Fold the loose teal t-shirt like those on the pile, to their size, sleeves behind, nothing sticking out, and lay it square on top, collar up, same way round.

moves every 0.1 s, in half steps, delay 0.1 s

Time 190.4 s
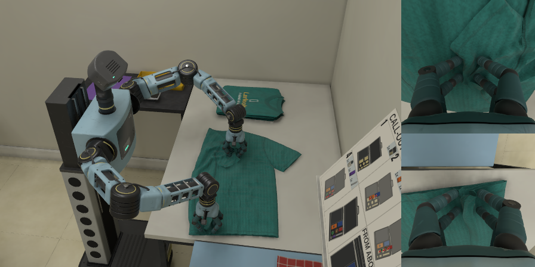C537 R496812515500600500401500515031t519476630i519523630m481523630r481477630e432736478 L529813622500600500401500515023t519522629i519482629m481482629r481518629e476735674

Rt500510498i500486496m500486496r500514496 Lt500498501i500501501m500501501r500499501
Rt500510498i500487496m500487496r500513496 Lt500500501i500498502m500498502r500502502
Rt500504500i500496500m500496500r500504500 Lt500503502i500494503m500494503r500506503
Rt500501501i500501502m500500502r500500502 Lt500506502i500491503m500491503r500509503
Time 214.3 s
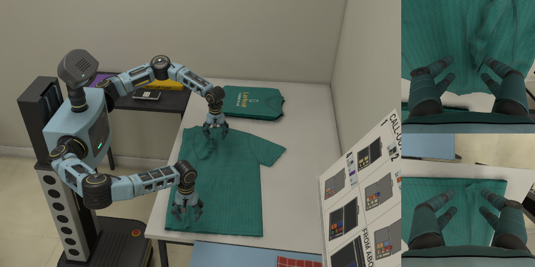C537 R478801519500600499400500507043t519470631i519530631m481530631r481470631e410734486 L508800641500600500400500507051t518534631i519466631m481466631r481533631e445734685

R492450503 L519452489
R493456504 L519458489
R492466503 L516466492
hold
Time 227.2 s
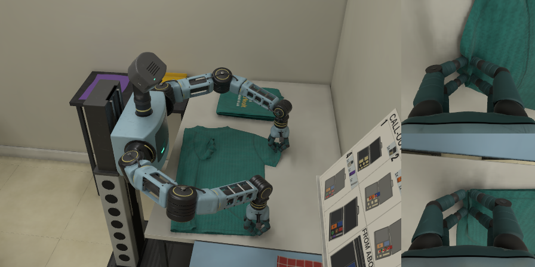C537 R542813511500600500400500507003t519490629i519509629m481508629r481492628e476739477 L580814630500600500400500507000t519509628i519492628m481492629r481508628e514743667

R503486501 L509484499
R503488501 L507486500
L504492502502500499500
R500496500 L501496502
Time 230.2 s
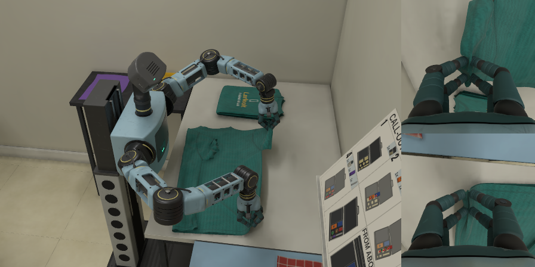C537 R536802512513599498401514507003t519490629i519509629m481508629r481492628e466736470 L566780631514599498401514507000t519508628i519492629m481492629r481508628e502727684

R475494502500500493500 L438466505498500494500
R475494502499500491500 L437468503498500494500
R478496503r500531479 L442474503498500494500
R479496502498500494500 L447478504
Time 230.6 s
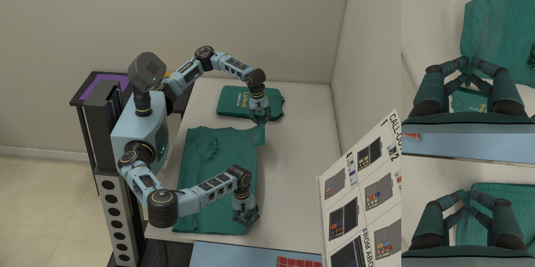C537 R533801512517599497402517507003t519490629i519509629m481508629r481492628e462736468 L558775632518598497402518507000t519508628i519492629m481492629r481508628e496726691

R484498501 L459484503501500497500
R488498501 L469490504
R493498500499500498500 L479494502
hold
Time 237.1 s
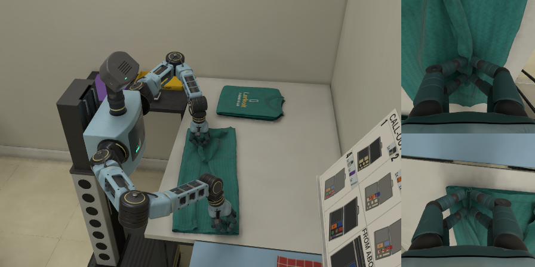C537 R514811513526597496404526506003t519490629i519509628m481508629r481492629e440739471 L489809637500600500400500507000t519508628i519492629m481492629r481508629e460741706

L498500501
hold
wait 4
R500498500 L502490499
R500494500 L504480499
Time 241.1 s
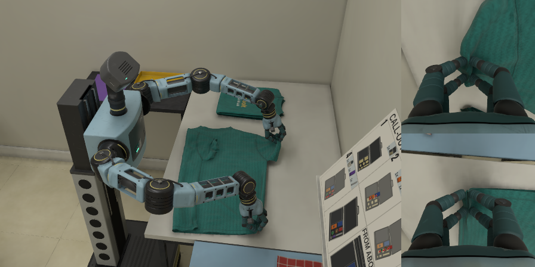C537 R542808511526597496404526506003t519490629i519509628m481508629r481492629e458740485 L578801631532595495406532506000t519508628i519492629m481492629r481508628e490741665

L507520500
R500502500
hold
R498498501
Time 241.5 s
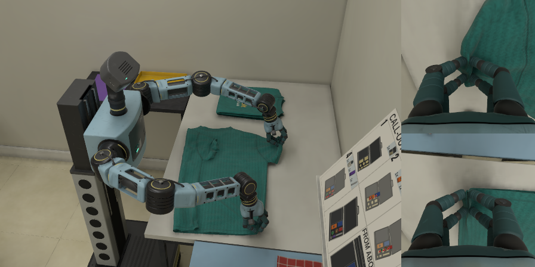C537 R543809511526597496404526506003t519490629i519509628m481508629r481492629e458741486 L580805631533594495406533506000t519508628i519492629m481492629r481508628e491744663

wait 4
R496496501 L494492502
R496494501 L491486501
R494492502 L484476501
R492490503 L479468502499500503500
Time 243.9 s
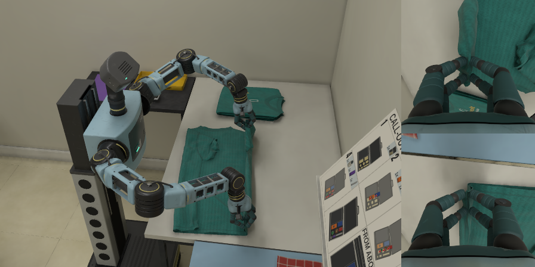C537 R531804512523597496403523506003t519490629i519509629m481508629r481492629e451737479 L540782634521598497402521506000t519508628i519492629m481492629r481508628e475729689

R474500501 L411508506502500511500e471502532
R472502502501500502500 L411512506501500509500e471502529
R474504501 L412516505501500509500
R472504502 L415520506501500509500
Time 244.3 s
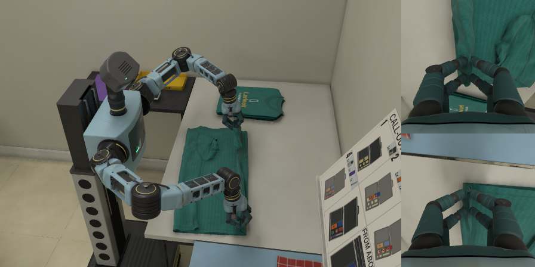C537 R527804512523597497403523506003t519490629i519509629m481508629r481492629e449737477 L526783635516599498401516506000t519508628i519492629m481492629r481508628e470729695

R475504502 L417526505502500511500
R475506502 L420530505502500511500
R475506502501500502500 L422538506502500511500
R475508502 L426544504501500509500
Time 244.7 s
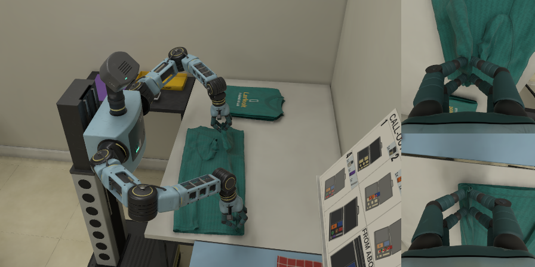C537 R523805513522597497403522506003t519490629i519509629m481508629r481492629e446737476 L515786636512599498401512506000t519508628i519492629m481492629r481508629e465732700

R475510502 L428552504501500509500
R477512501499500503500 L433554504501500509500
R478514503 L438556505501500509500
R481514501 L445556503501500509500
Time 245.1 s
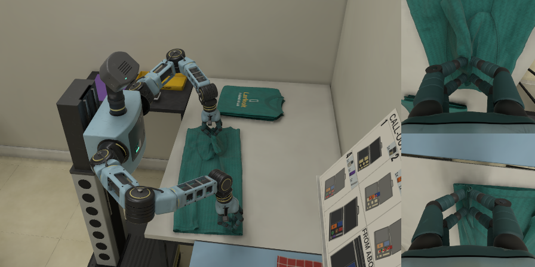C537 R520807513521598497402521506003t519490629i519509629m481508629r481492629e444738474 L503794636507600499400507506000t519508628i519492629m481492629r481508629e462735704

R484514501 L452554503500500507500
R487514499 L459552503500500507500
R490514499 L469546504
R493512500 L475540502501500504500e502508499
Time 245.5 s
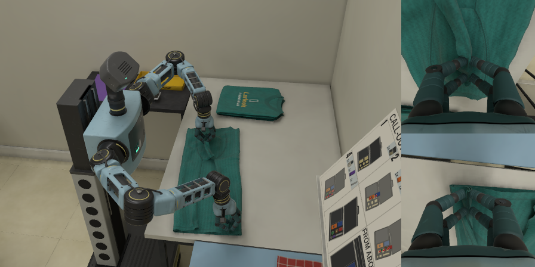C537 R517809513521598497402521506003t519490629i519509629m481508629r481492629e443738473 L495804637503600500400503506000t519508628i519492629m481492629r481508629e460739705

R494510502 L484532501501500504500e503504501
L488524501e505500497
R496504501 L493516500r500469478
hold
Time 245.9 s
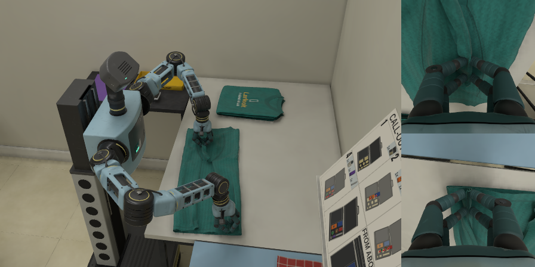C537 R516811513520598497402521506003t519490629i519509629m481508629r481492629e443739473 L492809637501600500400501506000t519508628i519492629m481492629r481508629e460740706

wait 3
R500500500 L498498501
hold
Rt499521489i500470481m500470480r500529481 Lt500481490i500529481m500529481r500471481
R498498501499500503500t499520489i500472482m500471481r500528482 Lt500483490i500527482m500527482r500472482
R497496499501502504500t500518491i500474485m500474484r500525485 Lt500484492i500525485m500525485r500475485
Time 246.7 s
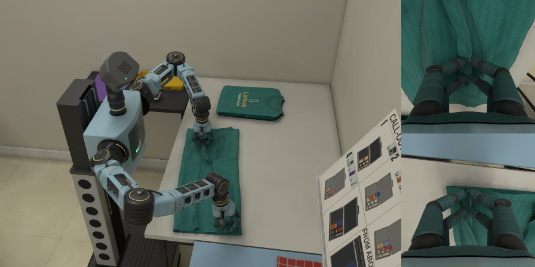C537 R516811513520598497402521506003t519490629i519509629m481508629r481492629e443739473 L492810637501600500400501506000t519508628i519492629m481492629r481508629e460740706

R497496499502502506500t500510496i500485493m500485493r500514493 L496498501t500492497i500514493m500514493r500486493
R497496499t500498501i500502501m500502501r500497501 Lt500504502i500497501m500497501r500502501
R498496501501500504500t500494501i500507502m500508502r500491502 L496496501t500508502i500492502m500491502r500508502
R497496499501500504500t500490501i500511502m500513502r500487502 Lt500512502i500487502m500487502r500513502
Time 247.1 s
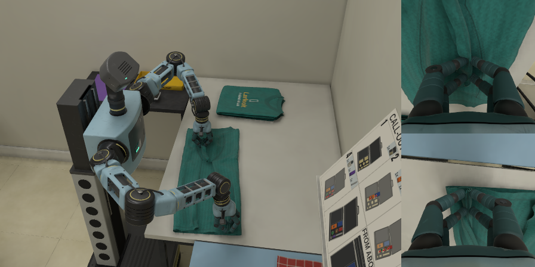C537 R516811513518598497402518507007t519488630i519511630m481509629r481491629e444739474 L492810637500600500400501506003t519510629i519491629m481491629r481509629e460740706

R498496501501500504500t500491501i500511501r500487502 L498496501i500489502m500489502r500511502
R497496499502500506500t500493500m500508500 Lt500507501i500492501m500492501r500508501
R498496501502500506500t500497500m500504500r500496500 L497496499t500503500
Rt500496500i500504500m500505500r500496500 Lt500504500i500495500m500495500r500505500
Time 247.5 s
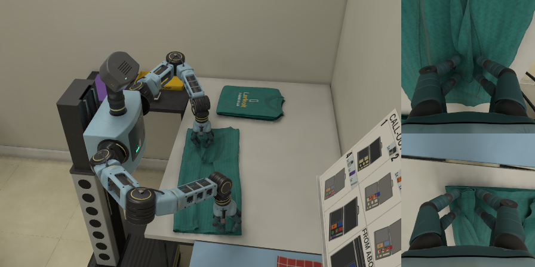C537 R516810513515599498401515507028t519478631i519522631m481521631r481478631e445739474 L492809637500600500400500506026t519522631i519479631m481479631r481521631e460740706

R498496501501500504500 L497496499500502500500
R497496499501500504500t500495500i500505500m500505500r500495500 Lt500505500i500494500m500494500r500505500
R497496499501500504500m500504500 Lm500496500r500504500
R497488499502500506500 L498488501
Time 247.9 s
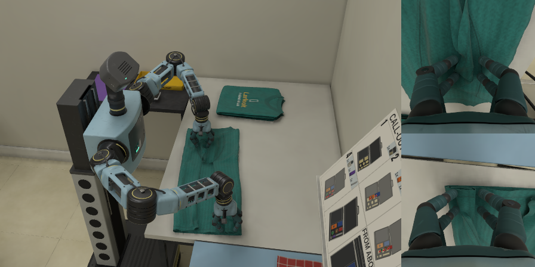C537 R516810513512599498401512507037t519473631i519526631m481526631r481474631e445739475 L492809637500600500400500507036t519526631i519474631m481474631r481526631e460740706

R498474501501500509500 L498472501
R500456500502500511500 L497456499
R500444500502500513500e512474514 L497444499
R500440500502500513500 L499440498
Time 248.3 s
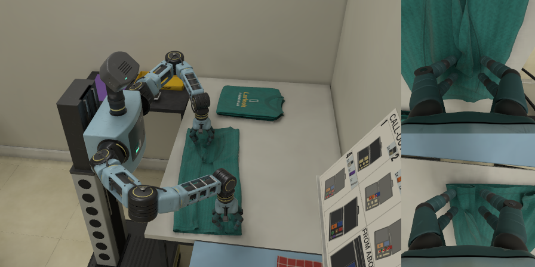C537 R516806513507600499400507507040t519472631i519528631m481528631r481472631e446738476 L492805637501600500400501507039t519528631i519472631m481472631r481528631e459740706

R498440501502500513500 L500440500
R498454501 L500452500
R498470501
R498486501499500503500
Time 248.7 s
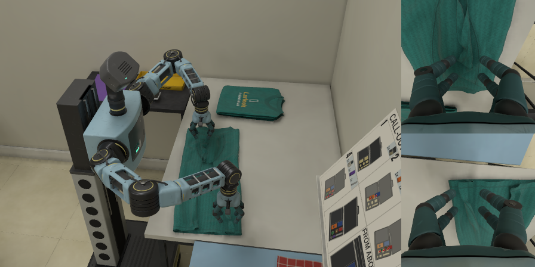C537 R516798513501600500400501507040t519472631i519528631m481528631r481472631e448734477 L492796637501600500400501507040t519528631i519472631m481472631r481528631e458738706

hold
L497498499
hold
L499498498500498500500
R494496499502504499500 L503492493500494500500
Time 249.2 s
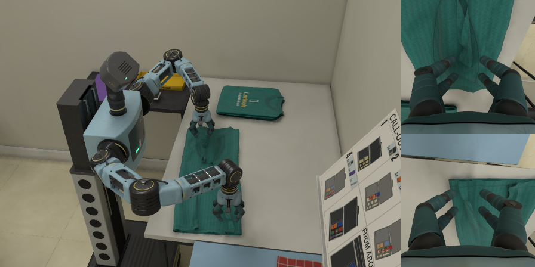C537 R516796514500600500400500507040t519472631i519528631m481528631r481472631e448733478 L492795637500600500400500507040t519528631i519472631m481472631r481528631e458737706

R490492499502510499500 L507484486501490502500
R484484498502516499500 L511474476501482502500
R480478499500522500500 L515464468500476500500
R475472502500530500500 L523456458500470500500e538460463
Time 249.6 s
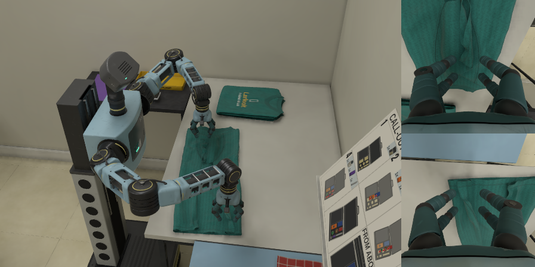C537 R515795513500600501401500511040t519472631i519528631m481528631r481472631e447733477 L493793636500600500400500502040t519528631i519472631m481472631r481528631e460736705

R469468504500536500500 L527452451500464500500
R463470503500542500500 L533458442500458500500
R461476502500546500500 L536466435500454500500
R458484502500548500500 L540480430499452498500
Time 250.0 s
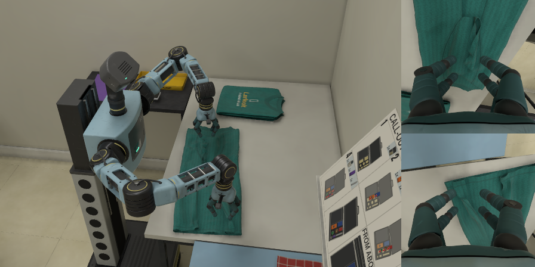C537 R511791514500600500403500526040t519472631i519528631m481528631r481472631e444731475 L496787630499600500401499487040t519528631i519472631m481472631r481528631e467729698

R456492505501550502500 L541490427499452498500
R453496505501550502500 L541496425499450498500
R453498505501550502500 L541498425499450498500
R453500505500548500500 L541500425499450498500e542480422
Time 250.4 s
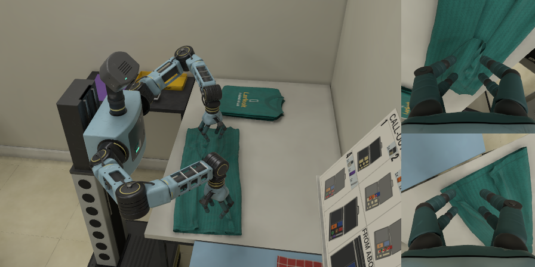C537 R504789514501600501416500554040t519472631i519528631m481528631r481472631e439731472 L504784617499600501409499458040t519528631i519472631m481472631r481528631e475725687

R453500505500548500500 L543500424499452498500e538482420
R451500506501548502500 L543502424499452498500e534484417
R450500504501548502500 L545502422499452498500
R448500505501550502500 L543502421499450498500
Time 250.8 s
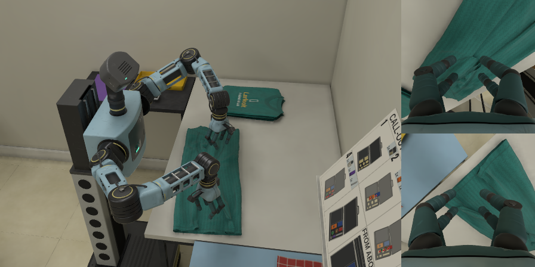C537 R497789515501600500433501574040t519472631i519528631m481528631r481472631e434732470 L511784605499600501424500435040t519528631i519472631m481472631r481528631e482721674

R448502505499550503500 L545502420499450498500
R447502507499550503500 L547502419499450498500
R447504507501548502500e469504489 L547504419499452498500
R444504506500548500500 L547504416499452498500
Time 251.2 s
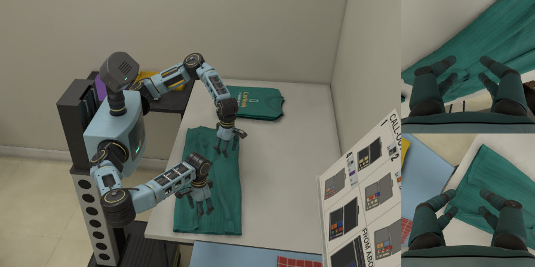C537 R489789516500600500456500590040t519472631i519528631m481528631r481472631e429733467 L518784591499600501445500417040t519528631i519472631m481472631r481528631e486721660

R444504506500548500500 L547506416499452498500
R444504506500546500500 L547506419499452498500
R448504505501544502500 L545506422499456498500
R454504507501540502500 L540506430499460496500
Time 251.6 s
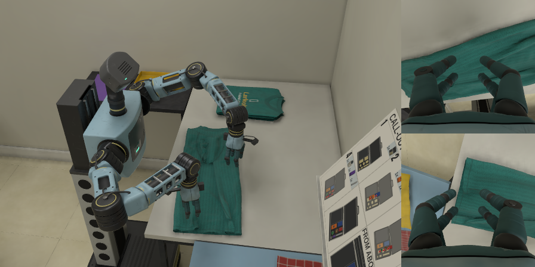C537 R481790516501600500478500598040t519472631i519528631m481528631r481472631e422735465 L525785579498600500466500406040t519528631i519472631m481472631r481528631e489724644

R459504508501534502500 L535506441499466496500
R467504505500526500500 L528506455501474497500
R474504505500520500500 L521504467499480498500
hold
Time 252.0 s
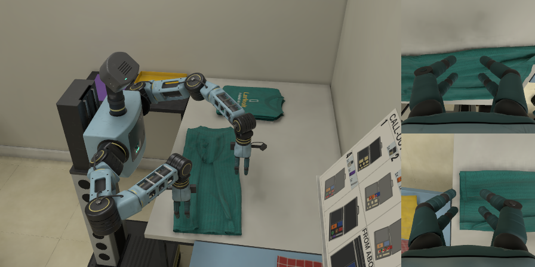C537 R473791517501600501502499600040t519472631i519528631m481528631r481472631e418737464 L532786567499600500489500401040t519528631i519472631m481472631r481528631e487728629

L504500492
hold
R497498502
hold
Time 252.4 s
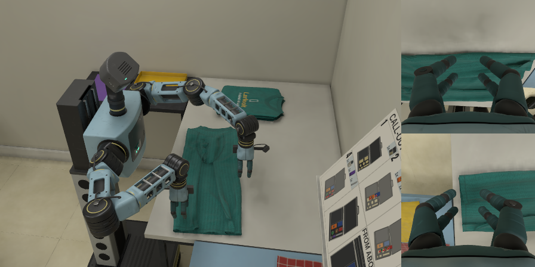C537 R472791517501600501507499600040t519472631i519528631m481528631r481472631e417738463 L534786564499600500494500400040t519528631i519472631m481472631r481528631e487730625

hold
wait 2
R501498504 L499498506
hold
hold
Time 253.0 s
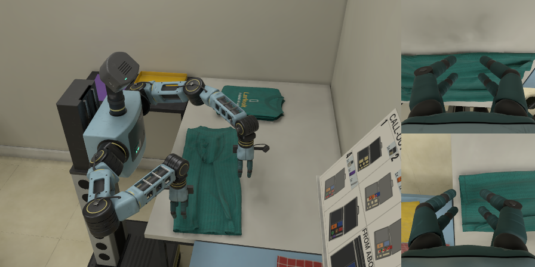C537 R472791517501600501507499600040t519472631i519528631m481528631r481472631e416738463 L534786564500600500494500400040t519528631i519472631m481472631r481528631e487730625

hold
R497498502
hold
L497500502
hold
R499498506 B500499500
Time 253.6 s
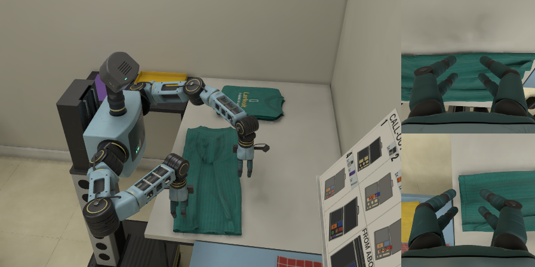C537 R471791517501600501507499600040t519472631i519528631m481528631r481472631e417738463 L534786564500600500494500400040t519528631i519472631m481472631r481528631e487730625

R500500507 B500498500
R501500509 B499496500
R501500512 B499495500
R501498516 B499494500
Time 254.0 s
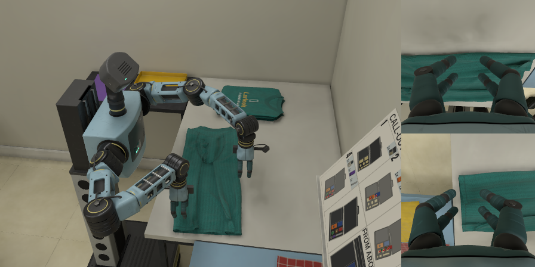C537 R472791517501600500507499600040t519472631i519528631m481528631r481472631e417737463 L534786564499600500494500400040t519528631i519472631m481472631r481528631e486730624

R503498519 B500493500
R506498523 B499491500
R507498524 B499490500
R505498526500500500500 B499489500
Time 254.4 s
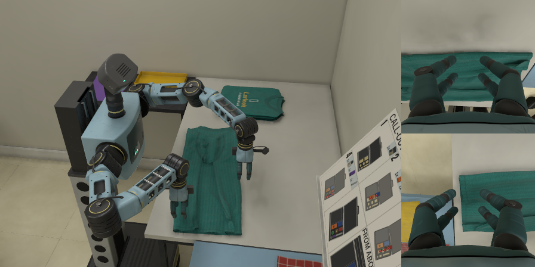C537 R472791517500600500507500600040t519472631i519528631m481528631r481472631e419736461 L533786561499600500494500400040t519528631i519472631m481472631r481528631e486730621

R505498530 B499488500
R506500534 B498487500
R507500536 B498487500
R505498537e535476517 B498486500
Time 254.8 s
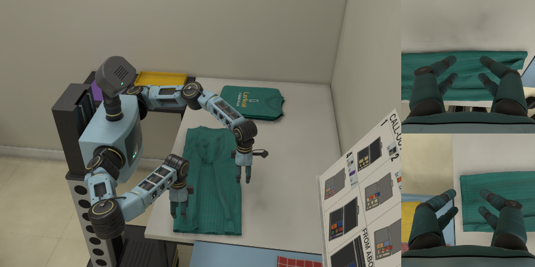C537 R471791516500600500507500600040t519472631i519528631m481528631r481472631e423734458 L532786556499600500494500400040t519528631i519472631m481472631r481528631e484730617

R508498538 B499485500
R509498539 B499484500
R510498541 B498484500
R510500544 B498483500
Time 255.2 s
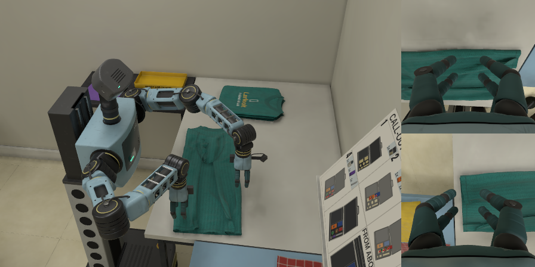C537 R471791516500600500507500600040t519472631i519528631m481528631r481472631e427730454 L530786550500600500494500400040t519528631i519472631m481472631r481528631e483730611

R508498545 B498483500
R509498547 B498482500
R511500546 B498482501
R509500547 B498482501
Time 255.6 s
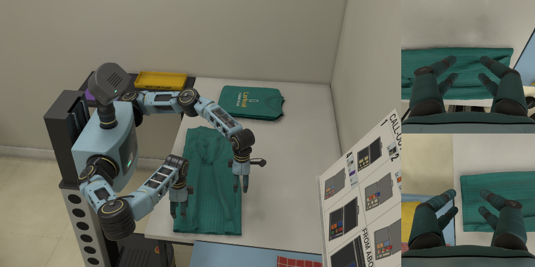C537 R471791516500600500507500600040t519472631i519528631m481528631r481472631e432727452 L529786544500600500494500400040t519528631i519472631m481472631r481528631e481730604

R509498547 B498482500
R509498547 B498482500
R509498547 B498482500
R511500546 B498483500
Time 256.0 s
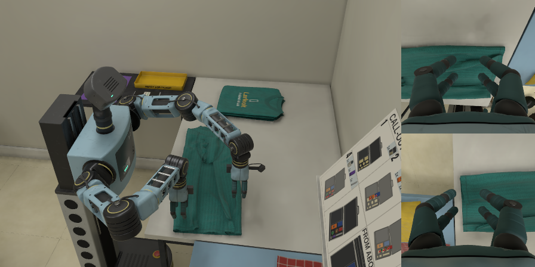C537 R471791516500600500507500600040t519472631i519528631m481528631r481472631e436725449 L527786537500600500494500400040t519528631i519472631m481472631r481528631e479730597

R509500547e534484537 B498483500
R510498544 B498483500
R510498544 B498483500
R509498542 B498484500
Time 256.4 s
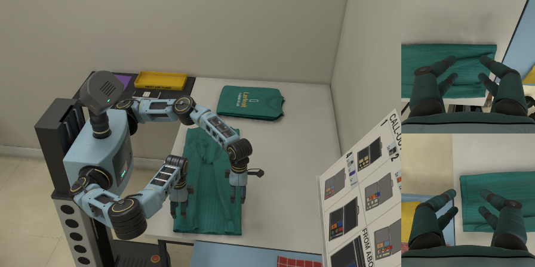C537 R471791516500600500507500600040t519472631i519528631m481528631r481472631e440723448 L525786529499600500494500400040t519528631i519472631m481472631r481528631e477730590

R508500541 B498485500
R507500539 B498486500
R507500536 B499486500
R506498534 B499487500
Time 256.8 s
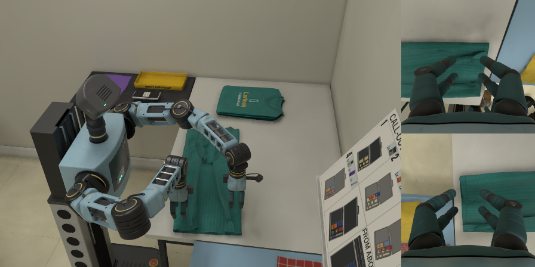C537 R471791517500600500507500600040t519472631i519528631m481528631r481472631e443721447 L523786523500600500494500400040t519528631i519472631m481472631r481528631e475730584

R507498532 B499488500
R505498530 B499489500
R504498528 B499490500
R505500526 B499492500
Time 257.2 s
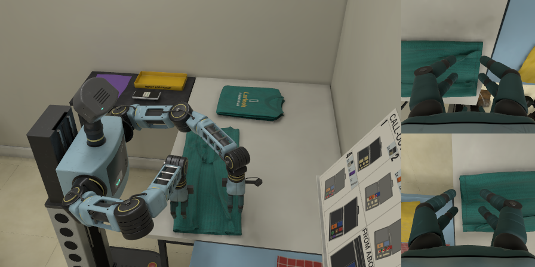C537 R471791517500600500507500600040t519472631i519528631m481528631r481472631e445721447 L522786519499600500494500400040t519528631i519472631m481472631r481528631e474730579

R504500521 B499493500
R503500519 B499494500
R503498515 B499494501
R501498512 B499496500
